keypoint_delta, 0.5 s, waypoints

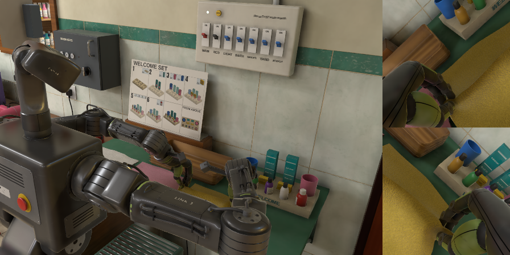R 165 639 888, -3 100 3, 37 -2 93, 3, tips 16 39 123, 24 58 125, 7 58 125, -10 43 56, -22 42 51. L -7 640 1001, 5 100 -2, -67 2 -74, 0, tips 17 -44 122, 23 -59 125, 6 -56 124, -10 -43 56, -22 -42 51. Base. Camera 1559, 2 39 92, 100 -4 0

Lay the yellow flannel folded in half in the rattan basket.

R500449503501499505498499496t502523490i498487495m498487494r500500500l500500500 L500449503499499500499499500t501481491i498513495m500509495r500501500l500500500 B500500500
